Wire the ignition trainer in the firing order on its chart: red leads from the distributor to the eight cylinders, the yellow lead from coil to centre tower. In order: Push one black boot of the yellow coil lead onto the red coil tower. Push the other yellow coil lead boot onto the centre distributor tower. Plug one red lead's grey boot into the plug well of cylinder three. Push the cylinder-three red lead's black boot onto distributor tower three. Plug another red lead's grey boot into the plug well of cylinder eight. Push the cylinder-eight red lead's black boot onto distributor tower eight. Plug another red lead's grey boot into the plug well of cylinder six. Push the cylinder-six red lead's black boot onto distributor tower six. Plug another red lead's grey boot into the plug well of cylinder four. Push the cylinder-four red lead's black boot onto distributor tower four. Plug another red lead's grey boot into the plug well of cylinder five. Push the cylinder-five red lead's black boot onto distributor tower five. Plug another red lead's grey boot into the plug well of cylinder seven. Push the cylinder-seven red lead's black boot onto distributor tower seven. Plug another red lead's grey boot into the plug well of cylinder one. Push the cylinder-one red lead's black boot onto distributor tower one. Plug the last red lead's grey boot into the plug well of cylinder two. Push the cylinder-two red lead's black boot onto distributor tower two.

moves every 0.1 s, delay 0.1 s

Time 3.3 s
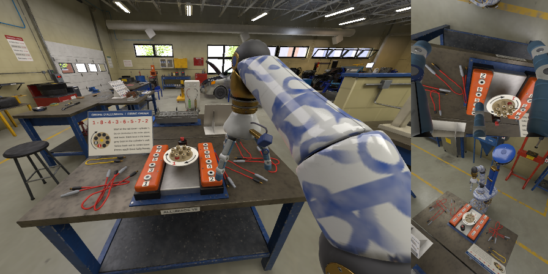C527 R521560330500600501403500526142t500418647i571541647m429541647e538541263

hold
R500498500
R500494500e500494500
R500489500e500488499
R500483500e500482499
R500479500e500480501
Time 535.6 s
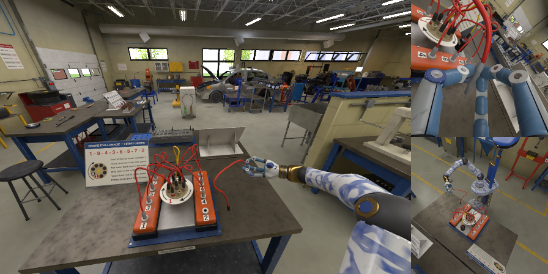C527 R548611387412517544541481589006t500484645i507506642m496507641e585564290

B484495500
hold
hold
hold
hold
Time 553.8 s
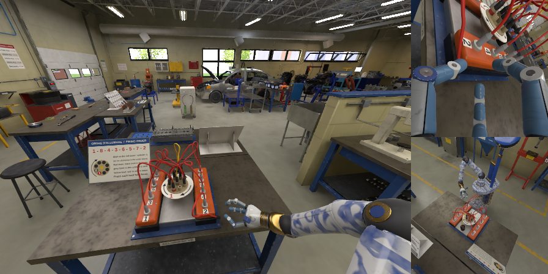C527 R527656356417528548537465586044t500470647i526515647m474515647e591568288

R499527493512500498500e519528512
R498527494512500498500e518530512
R498525494511500498500e517530509
R499516496506500498500e510519505
R499505499502500499500
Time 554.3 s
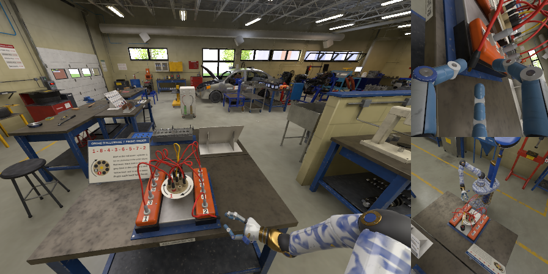C527 R526668353417521552536449578044t500470647i526515647m474515647e599581292

R499500500
hold
hold
hold
R489500505501501496500t500501500i499499500m501500500
R479500510503503492500
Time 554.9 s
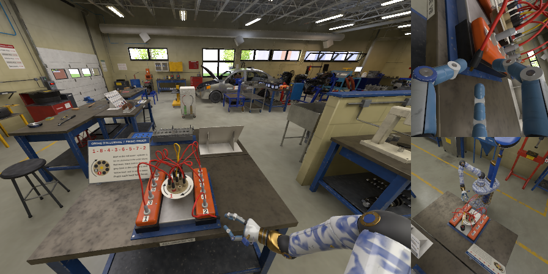C527 R524669354418522553535447577044t500470647i526515647m474515647e599582294

R476501511503503493500
R481502509501502495500
R486503509
R488503508500501499500
R493502505
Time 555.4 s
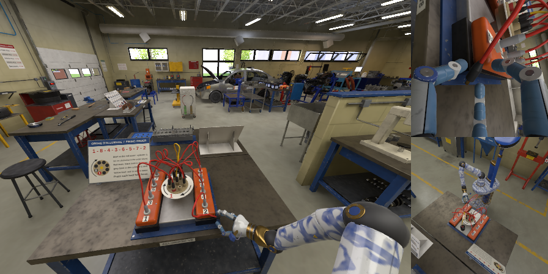C527 R516670359422527556533443575042t500471647i525514647m475515646e595582298

R498501502
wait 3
Rt500504500m502498500
Rt500509500m507496500
Rt500513500m510494500
Rt500513500i499500500m510494500
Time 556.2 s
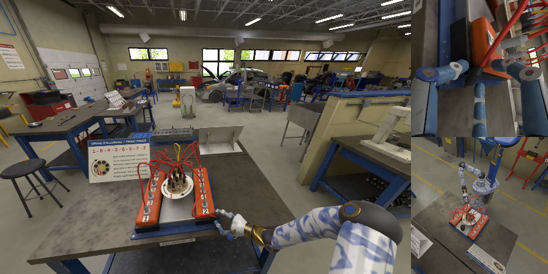C527 R514670360422527556534442574036t500477647i525514647m478513647e595583300

Rt500506500m510494500
Rt500504498i493496498m506496497
Rt500513493i480488491m517489489
Rt500522486i470483482m526484479
Rt500526485i468482480m529481477
